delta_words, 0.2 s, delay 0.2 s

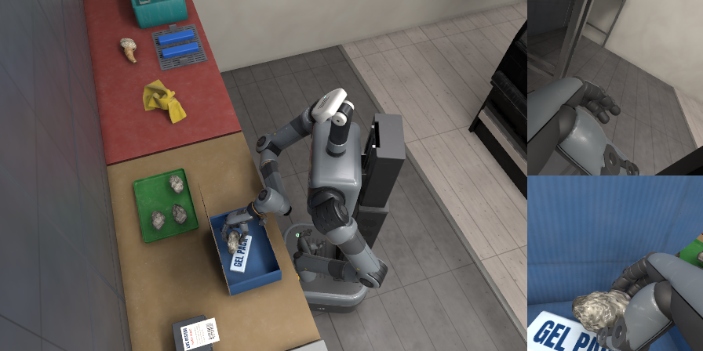R -144 1467 700, -18 87 -46, -97 -9 20, 34, tips 16 18 123, 26 71 124, 6 66 124, -13 42 57. L 203 1809 866, 66 46 59, 70 -10 -71, 65, tips 17 -6 124, 27 -87 125, 6 -87 124, -13 -40 67. Base. Camera 2343, -2 83 56, 100 2 0

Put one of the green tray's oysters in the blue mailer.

R down 16 near 3 tipaway 0 close 15t504523495i499490498m500490497r500501499 L right 0 open 1t500500500i500500500m500501500r500500500
